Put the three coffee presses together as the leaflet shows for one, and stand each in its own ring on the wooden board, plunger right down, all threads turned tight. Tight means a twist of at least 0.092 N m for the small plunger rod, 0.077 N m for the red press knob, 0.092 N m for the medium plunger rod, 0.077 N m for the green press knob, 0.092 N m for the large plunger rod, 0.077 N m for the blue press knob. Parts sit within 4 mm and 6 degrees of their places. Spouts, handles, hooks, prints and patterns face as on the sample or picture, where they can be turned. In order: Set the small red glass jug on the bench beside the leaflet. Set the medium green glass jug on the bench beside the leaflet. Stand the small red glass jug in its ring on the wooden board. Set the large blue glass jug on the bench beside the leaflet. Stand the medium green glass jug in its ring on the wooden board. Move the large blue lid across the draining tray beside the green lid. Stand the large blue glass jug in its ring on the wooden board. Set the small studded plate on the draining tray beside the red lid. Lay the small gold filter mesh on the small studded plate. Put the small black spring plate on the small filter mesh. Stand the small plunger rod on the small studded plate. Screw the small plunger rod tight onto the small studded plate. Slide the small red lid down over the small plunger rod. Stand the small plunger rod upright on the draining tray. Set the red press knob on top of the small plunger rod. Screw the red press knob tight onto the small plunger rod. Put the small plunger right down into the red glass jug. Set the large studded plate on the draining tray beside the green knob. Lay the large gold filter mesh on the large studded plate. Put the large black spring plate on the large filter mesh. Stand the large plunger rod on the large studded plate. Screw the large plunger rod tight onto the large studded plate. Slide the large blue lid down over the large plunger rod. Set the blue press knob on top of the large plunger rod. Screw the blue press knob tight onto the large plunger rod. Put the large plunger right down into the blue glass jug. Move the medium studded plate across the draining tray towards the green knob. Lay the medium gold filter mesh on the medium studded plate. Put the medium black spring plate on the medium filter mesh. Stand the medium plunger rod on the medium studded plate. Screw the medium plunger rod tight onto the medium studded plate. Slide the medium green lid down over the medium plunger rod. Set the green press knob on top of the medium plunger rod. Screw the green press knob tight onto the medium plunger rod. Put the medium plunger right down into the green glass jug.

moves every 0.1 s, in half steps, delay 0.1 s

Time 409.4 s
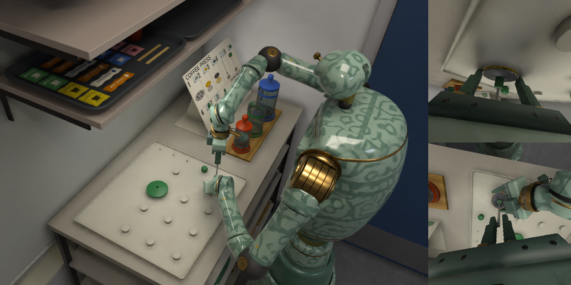C543 R516758500500600500503500400014e558680554 L518798502493576565401500489072e545762397

R500500500502386499500
R500500500500386500500
R502498499499386498500
R502498499500386500500
R499500498500386500500
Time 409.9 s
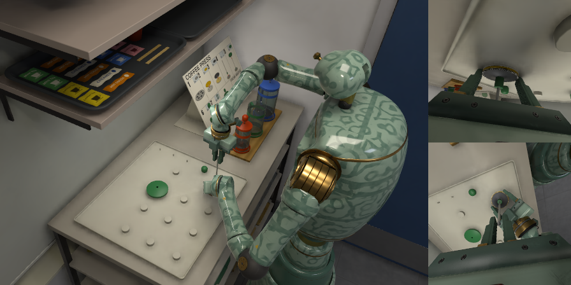C543 R516758500500600500587500451014e558691557 L518798502493576565401500489072e545762397

R500500500500386500500
R500500500502386499500
R500500500502386499500
R502498499500386500500
R502498499500386500500
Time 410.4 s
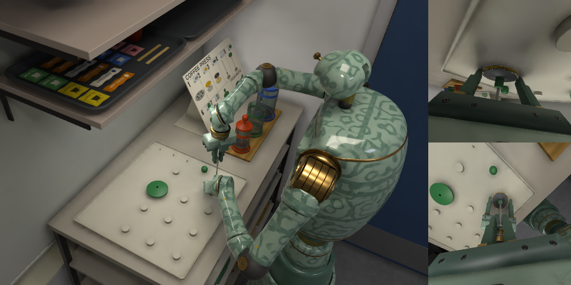C543 R516758500500600500586500551014e558700558 L518798502493576565401500489072e545762397

R500500500500386500500
R500500500500386500500
R500500500500384500500
R500498500500386500500
R500498500500386500500e504538489
